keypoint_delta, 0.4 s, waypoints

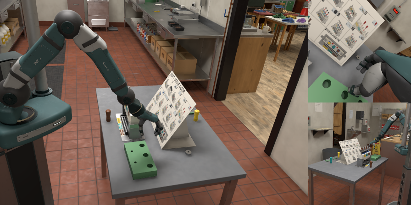R 29 721 998, 0 100 0, 98 0 20, 48, tips 15 15 125, 21 78 125, 4 79 125. Base. Camera 1714, 4 49 87, 100 -7 0

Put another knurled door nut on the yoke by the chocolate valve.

R643540522495500500504500501t500499500i501500500m500500500 B500500500
